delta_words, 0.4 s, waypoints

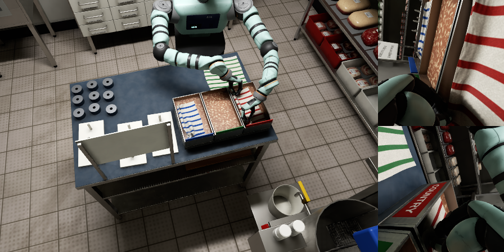R 245 1146 857, 12 88 -46, 97 0 25, 0, tips 16 37 102, 17 49 104, 6 41 105. L 293 1146 699, 13 86 -50, 97 0 25, 0, tips 12 -36 102, 16 -47 105, 4 -48 103. Base. Camera 2075, 0 87 50, 100 0 0

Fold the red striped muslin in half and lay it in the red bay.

R right 1 down 3 tipright 1t499506497i500495498m498497497 L right 1 down 3 tipaway 0t502493497i501508497m500500500 B500500500
